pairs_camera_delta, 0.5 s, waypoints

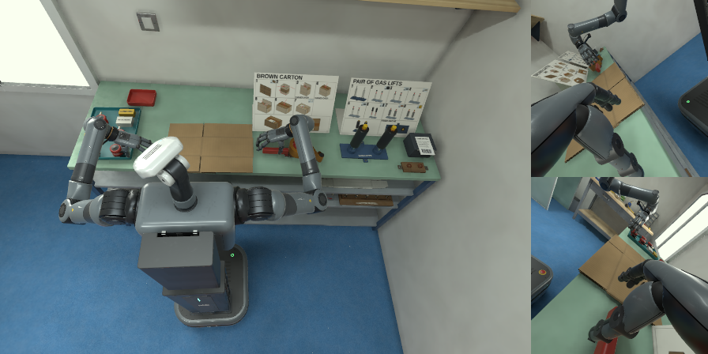R 23 -139 1402, -25 47 85, -97 -10 -23, 91, tips 32 -1 124, 29 106 123, 6 107 125, -18 107 121. L -578 -104 1331, 10 50 86, -100 6 8, 96, tips 17 13 122, 29 -106 123, 6 -107 125, -18 -107 121. Base. Camera 2044, 8 -50 -86

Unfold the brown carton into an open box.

R: position x=+0 y=+0 z=+0 grip=-24 thumb thumb_x=+27 thumb_y=+25 thumb_z=-7 index index_x=+0 index_y=+0 index_z=+0 middle middle_x=+0 middle_y=+0 middle_z=+0 ring ring_x=+0 ring_y=+0 ring_z=+0 | L: position x=+0 y=+0 z=+0 | base forward=+0 left=+0 turn_left=+0.0
